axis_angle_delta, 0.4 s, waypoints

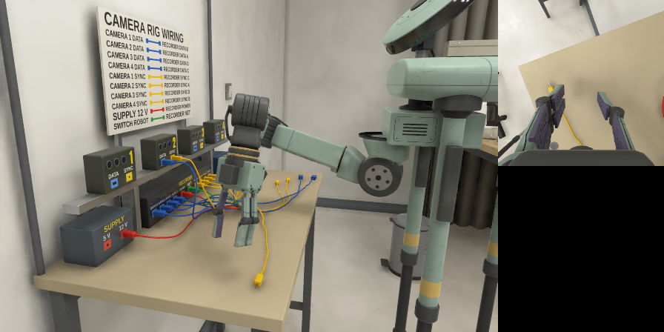R 540 376 86, 10 26 -96, 93 -36 0, 56. Base. Camera 336 999 381, 25 -94 -23, -97 -26 0

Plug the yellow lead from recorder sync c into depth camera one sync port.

position: -6.5 1.5 -2.6; rotation: 0.00 0.01 1.00 21.0
